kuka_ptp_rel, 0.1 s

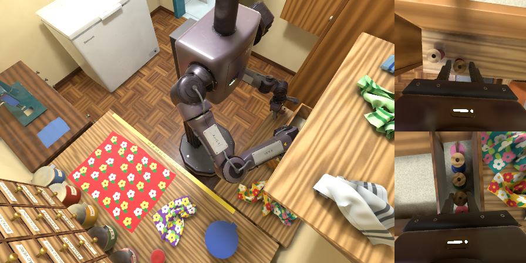R joints 57 19 -83 88 -67 -52 144, 505 -15 938, 42 0 -91, 0 -100 0, 29. L joints -31 -8 2 121 12 -73 -19, 346 235 885, 27 0 -96, 0 -100 0, 43. Torso joints 878. Base. Camera 341 -485 1879, -28 31 -91, 79 62 -4

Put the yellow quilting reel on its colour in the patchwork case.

R: PTP_REL {A1 -0.15, A2 0.16, A3 -0.23, A4 -0.04, A5 0.59, A6 -0.01, A7 -0.39}
R: GRIP(25.3)
L: PTP_REL {A1 0.18, A2 -0.31, A3 0.37, A4 -0.47, A5 -0.32, A6 0.32, A7 -0.14}
